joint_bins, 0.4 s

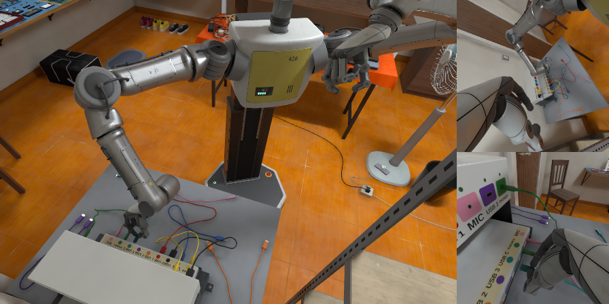R joints 77 81 -117 102 -122 66 8, 479 -565 58, 46 -11 -88, -54 -82 -18, 0, tips 18 39 122, 19 62 123, 7 48 67, -11 46 60. L joints 108 67 -51 134 108 -65 -4, 443 31 565, 50 1 -86, 12 99 8, 16, tips 16 -28 122, 17 -73 124, 7 -47 80, -11 -43 71. Torso joints 769. Base. Camera 879 -369 923, -63 17 -76, 21 98 4

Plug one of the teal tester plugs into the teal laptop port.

136 136 129 143 127 136 126 0 128 127 129 128 128 128 128 128 128 128 128 128 128 90 90 109 113 117 212 28 128 127 128 128 129 128 127 128 129 128 128 129 128 128 128 128
